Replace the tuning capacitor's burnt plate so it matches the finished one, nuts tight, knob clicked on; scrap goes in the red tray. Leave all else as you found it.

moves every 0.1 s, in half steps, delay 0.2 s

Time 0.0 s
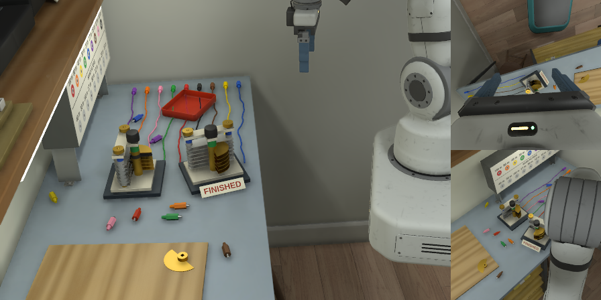C531 R540651597500600500481500402110e580532537

hold
R500504500
R500516500e500516500
R500532500e501534498
R500544500e500544500
R500552500e496544505
R500548500e496542505
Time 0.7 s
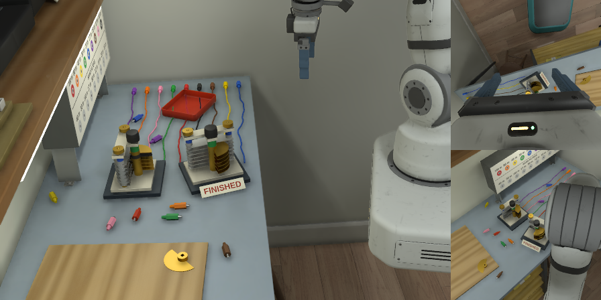C531 R540656597500600500481500402110e580536538

R500540500e500540500
R500538500e501540498
R500542500e500542500
R500542500e500542500
R500538500e501540498
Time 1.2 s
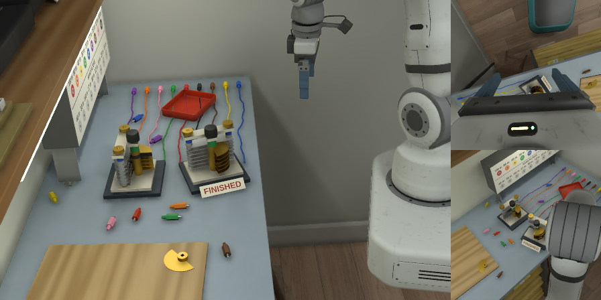C531 R540669597500600500481500402110e579547538

R500526500e505538493
R500512500e505524491
hold
hold
hold
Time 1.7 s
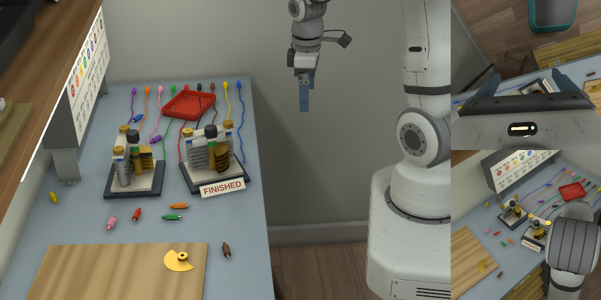C531 R540676597500600500481500402110e580557537

hold
R485500488500502500500
R469500474500506500500
R448500456500508500500
R434500442500510500500
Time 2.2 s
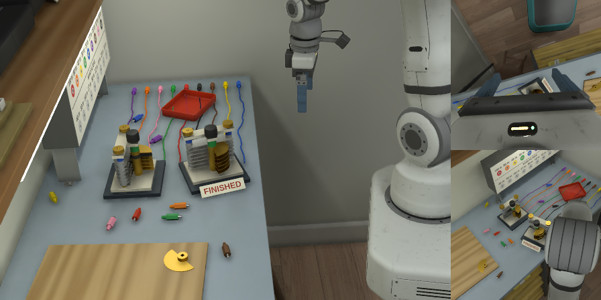C531 R538676595500600500480500402110e579557537

R425500432500512500500
R423500425500514500500
R429500419499514502500
R435500415499514502500
R441500415497512501500
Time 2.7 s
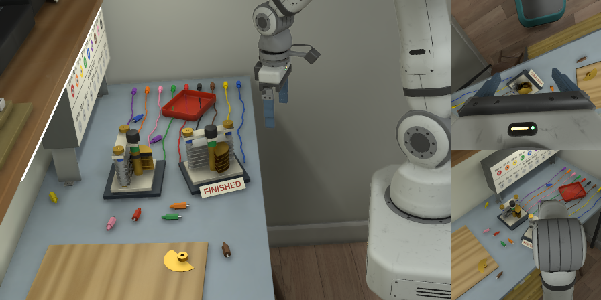C531 R519676577501600501469501405110e575557533

R450500422498512499500
R462500440500510500500
R476500460499506502500
R490500481
hold
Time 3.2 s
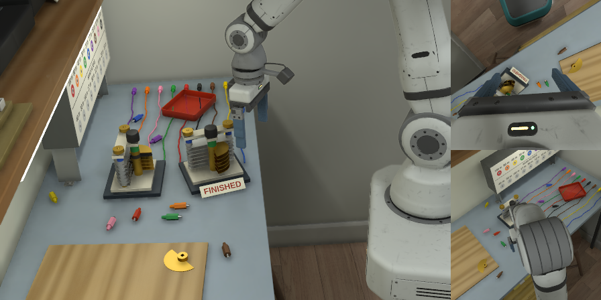C531 R506676557500600501459501409110e571557527

R500500500
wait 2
B499500495
B497500487
B496500474
B494500462
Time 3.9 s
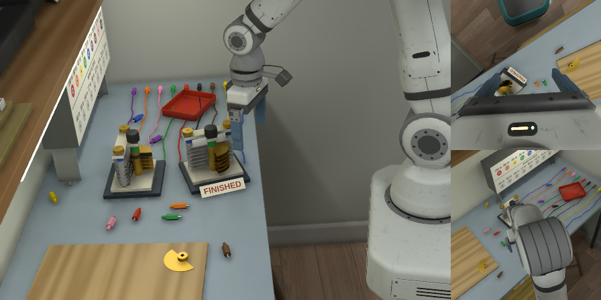C531 R505676556500600500459500409110e571557527

R499500502 B492500448
R501500503 B490500437
B489499426
B488499416
B487499406
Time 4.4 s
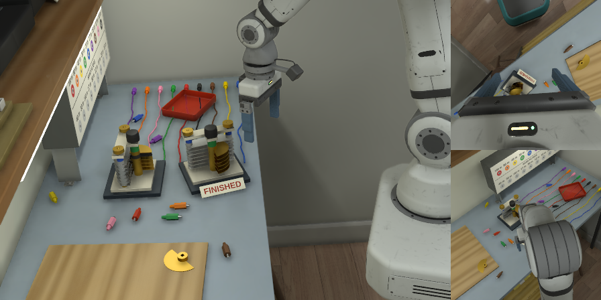C531 R514676565500600500450500413110e576557529

R502500501 B486499396
R502500501500502500500 B486498388
B485498380
R500500500 B484499377
B485497375
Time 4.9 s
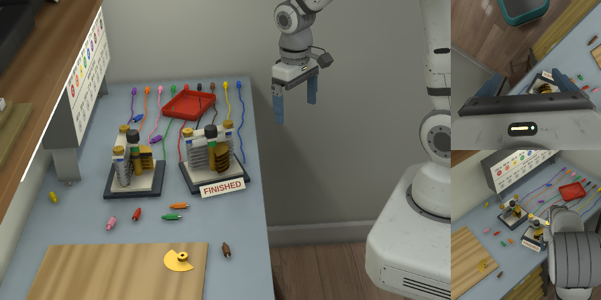C531 R534676583500600500431500427110e587557534

B485496374
B482499373
R502494490 B485496377
B488492387
B486497396
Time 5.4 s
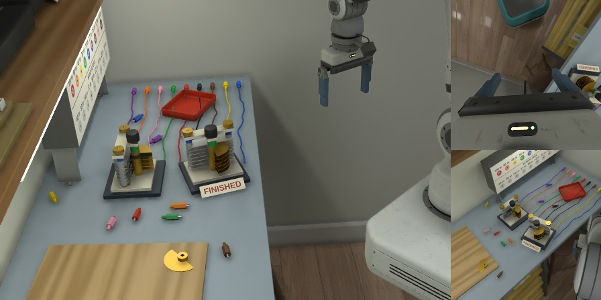C531 R566676597500600500413500451110e601557535

B486496404
B489492417
R503506510 B489493423
B490493432
R496496494 B494490447
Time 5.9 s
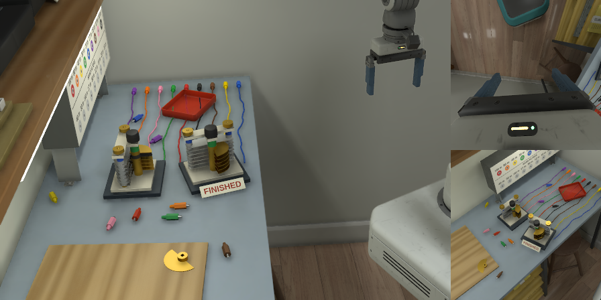C531 R595676605500600500403500475110e613557535

B495491460
R498500499500498500500 B496492473
B501490480
R501502504 B509490480
B518491479
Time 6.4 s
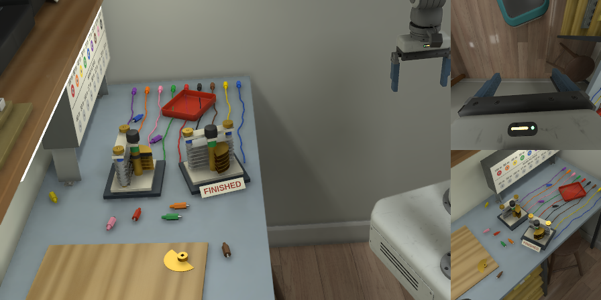C531 R608676605500600500401500487110e618557535

B527491478
B534491476
B539492471
B544492464
R500500500 B546491460
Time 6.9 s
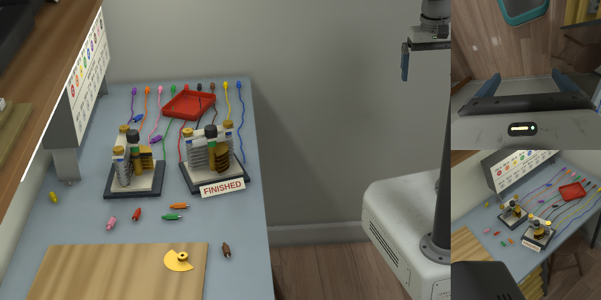C531 R618676620500600500400500498110e619557548

B546492458
B544491458
B541490462
B535490468
B527489475
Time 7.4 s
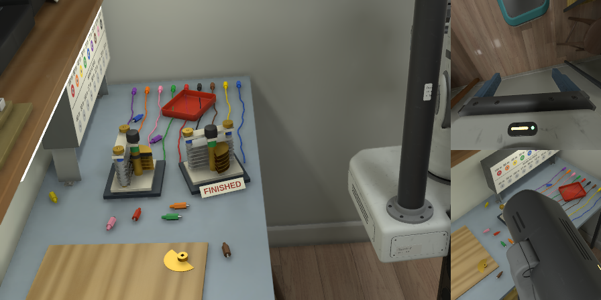C531 R630676645500600500401500513110e621557574

B519488486
R499500497 B510487498
B503486507
B501486512
B502486516
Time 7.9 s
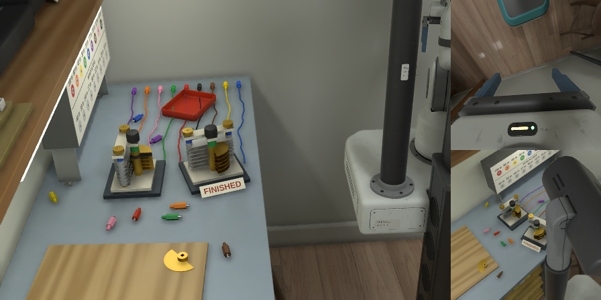C531 R639676657500600500403500523110e623557587

B504486524
R499500502 B506486534
B507487546
B508487557
R497500501 B509488567
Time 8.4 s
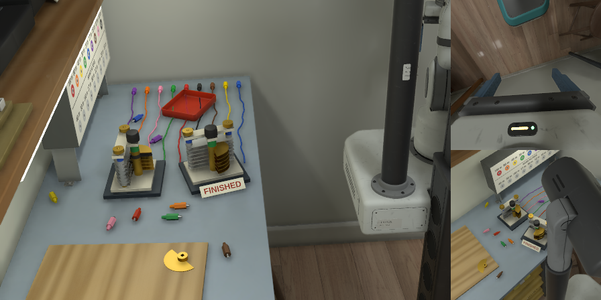C531 R636676659500600500402500520110e621557589

B510489577
B512489587
B513490595
B514491604
R498500499 B514492612
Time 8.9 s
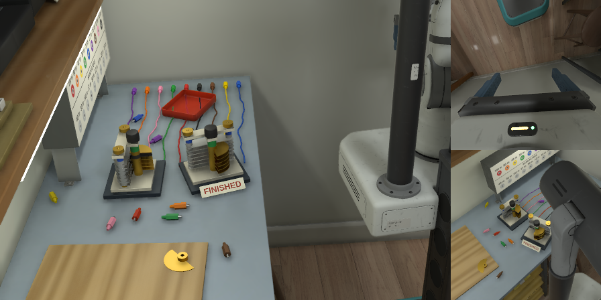C531 R620676665500600500400500506110e616557594

R498500499500498500500 B515494619
B516496626
B517497629
B516497632
B518501633
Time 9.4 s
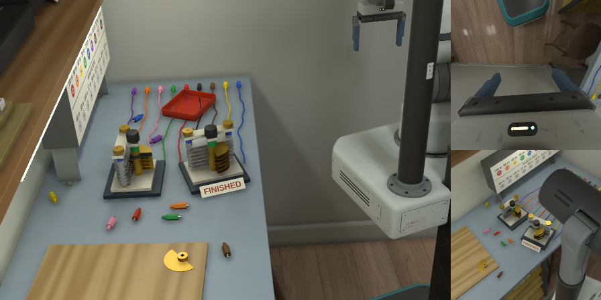C531 R591676670500600500402500481110e604557600

R494502500 B518502634
B516502634
B519507628
B521510621
B518506613
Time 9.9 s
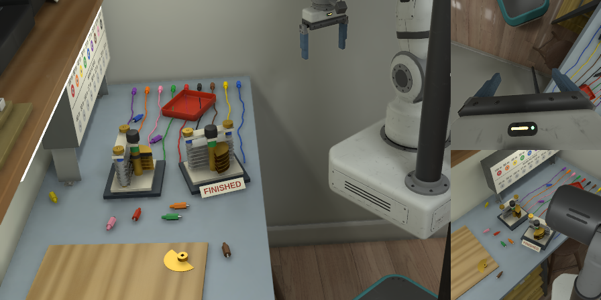C531 R554676664500600500414500449110e590557603

B518509609
B520514592
B516509580
B516510578
R503498503 B517516564
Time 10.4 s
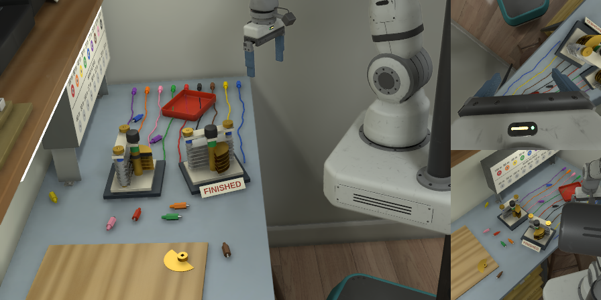C531 R512677642501600500438501421110e570557599

B512513560
B510513560
B510518550
R491504490 B508517549
R505498504500502500500 B506516550
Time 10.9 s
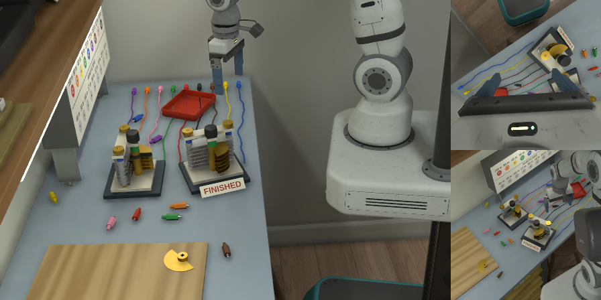C531 R492676621499600500462499407110e557557593

B507520541
B505520533
B503519530
B502521525
B501522521
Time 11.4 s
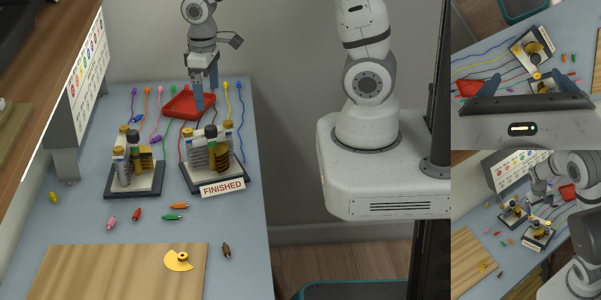C531 R479676603500600500477501403110e549557588

B500521517
hold
R500500500
hold
hold
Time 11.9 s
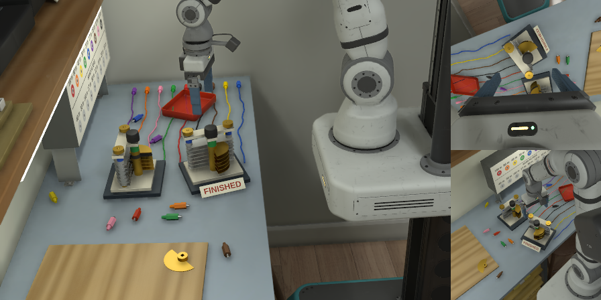C531 R477676599500600500482500402110e548557586

R484502498500498500460 B500500500
R465504496500496500460
R442508496500492500460
R425508496500490500460
R411508493500490500460
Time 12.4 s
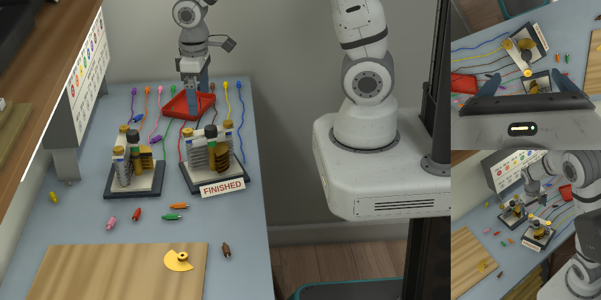C531 R474677598500600500484500401105e545558587

R403510492500488500461
R403512492500488500500
R403512492499488502500
R411512493499488502500
R424514494499490502500
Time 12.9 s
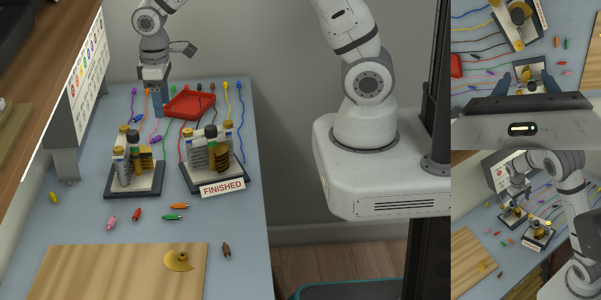C531 R450679596501600500494500400060e525566587

R446516495499494502500
R469516497500496500500
R487508500
hold
hold
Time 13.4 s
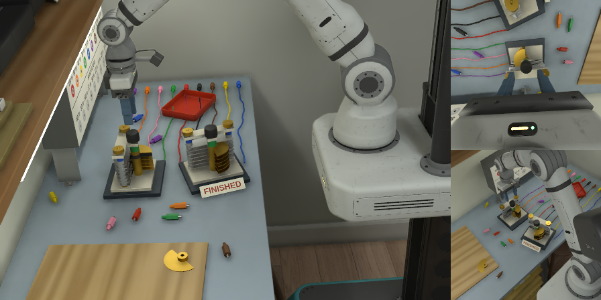C531 R432683594501600500502500400048e511575588

hold
hold
R503516499499500502500
R504532499
R504544499499500502500
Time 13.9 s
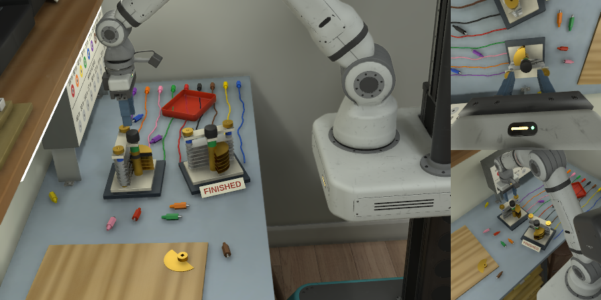C531 R432684594500600500502500400048e511576588

R502548501
R500544500
R500534500
R500518500
hold
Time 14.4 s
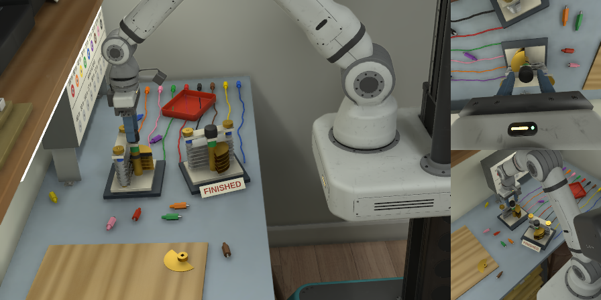C531 R432696594499600499502499400048e507579588

hold
R502498501500500500460
R502500501500500500460
R500500500500500500460
hold
R500498500500500500461
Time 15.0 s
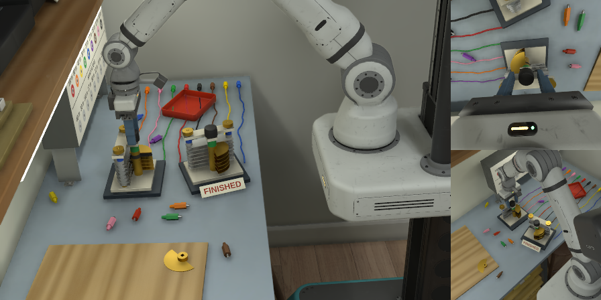C531 R432697594499600499502500400043e506580588

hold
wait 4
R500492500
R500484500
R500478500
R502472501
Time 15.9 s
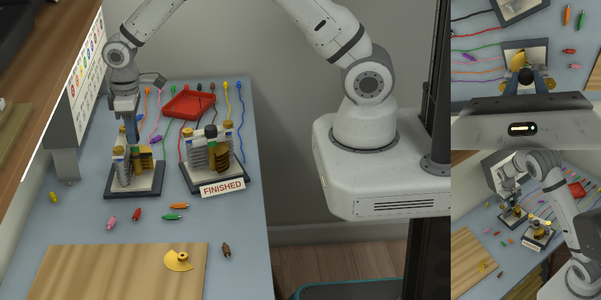C531 R432697594499600500502500400031e506580588

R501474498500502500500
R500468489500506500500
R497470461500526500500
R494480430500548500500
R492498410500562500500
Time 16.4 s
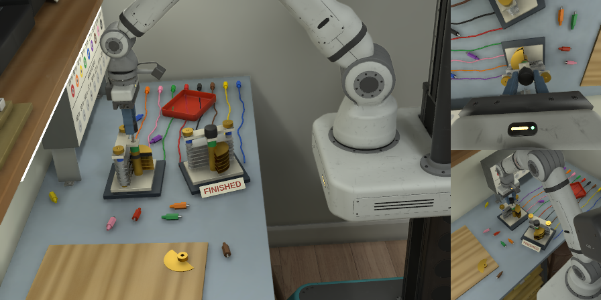C531 R432689592499600500498500400032e509577587

R492514404500568500500
R492530406498568499500
R491542407497564501500
R493554414499562502500
R493560419499558502500
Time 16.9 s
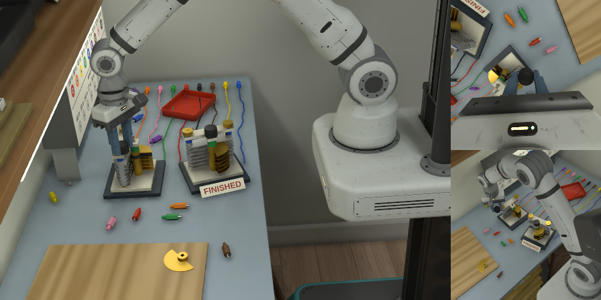C531 R430692568499600500442500418031e507579577

R492564423498556499500
R493566425498554499500
R495566432499548502500
R496566441499542502500
R497562456498532499500
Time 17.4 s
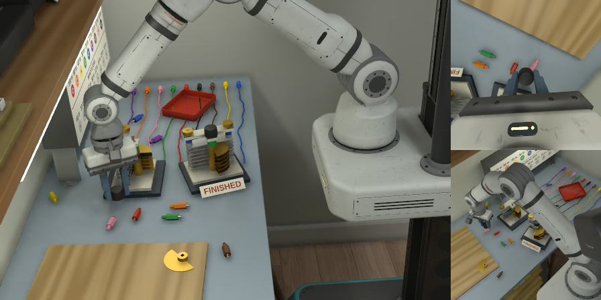C531 R428710546499600500409499459031e499589565

R496556469498522499500
R499544485499512502500
R500532494
R501518498500500500500
R500506500
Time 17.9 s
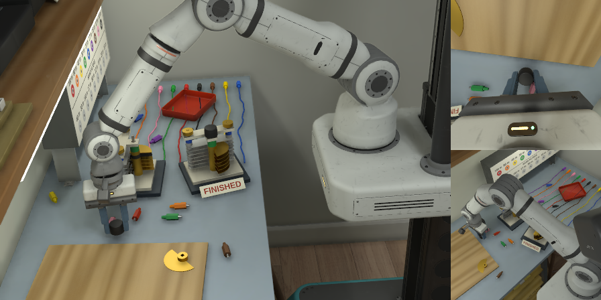C531 R428725537499600500402499480031e492600557

hold
hold
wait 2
R500500500
R500504500
R500508500
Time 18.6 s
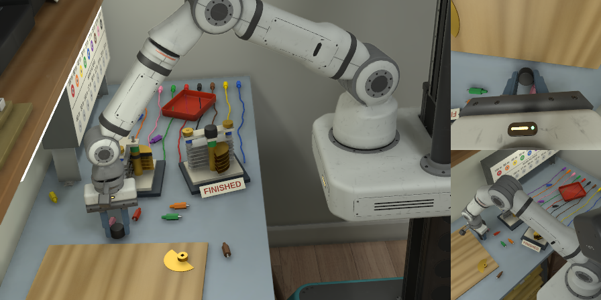C531 R428727537499600500402499480031e491601557

R500508500
R500508500
R500508500
R500508500
R500500500
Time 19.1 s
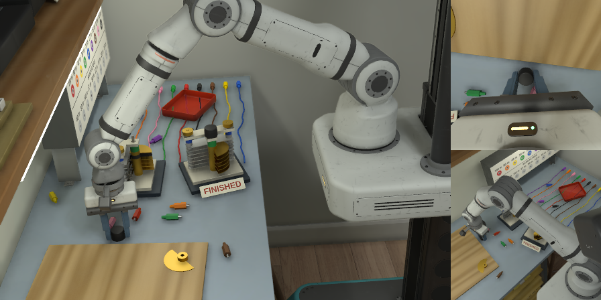C531 R428729537499600500402499480031e491603557

hold
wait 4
R502500501500500500514
hold
R500500500
hold
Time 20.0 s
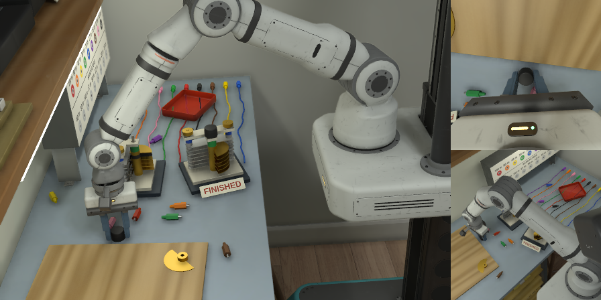C531 R428729537499600500402499480031e491603556

hold
hold
R500496500
R500482500
R501466503500502500496
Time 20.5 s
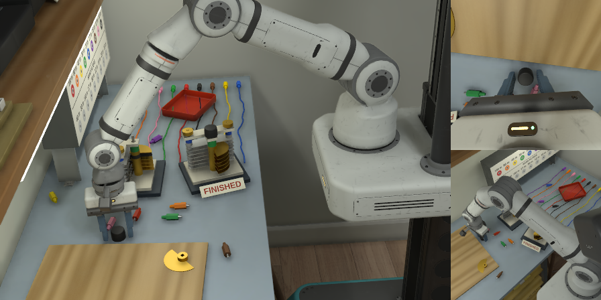C531 R428729537499600500402499480045e491603556

R500446513500514500500
R499430527500528500500
R498424546500546500500
R498426563500564500500
R498432571498574499500
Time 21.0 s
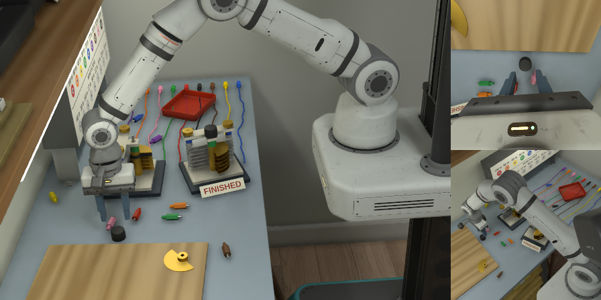C531 R428715541499600500400499495041e495596559

R497436573498576499500
R496438575500578500500
R496442575500578500500
R496448575500578500500
R497458573500576500500
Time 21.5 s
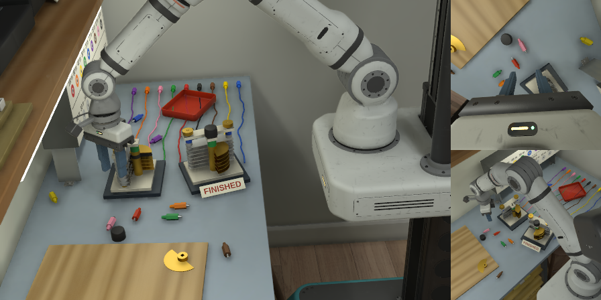C531 R426697561499600500421499561041e502585571

R497474567500572500500
R497488561501564498500
R498504542501544498500
R497512525500524500500
R500510511500510500500
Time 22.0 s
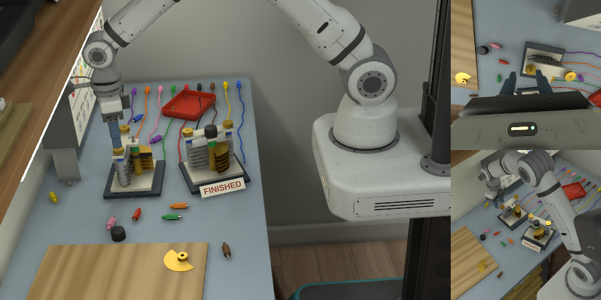C531 R425690579499600500475500597041e505581580

hold
R500500500
hold
R501502498
R500514500
R500528500
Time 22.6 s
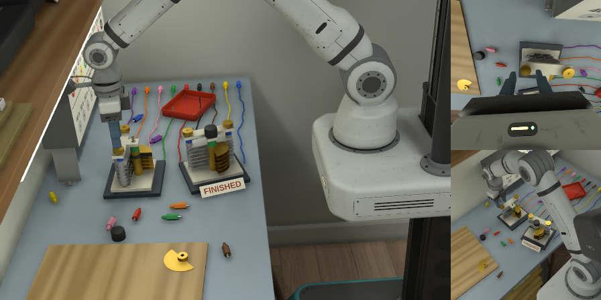C531 R425691581499600500482500598041e504581582

R500532500
R501528498
R501516498502502501500
hold
R500500500500500500500
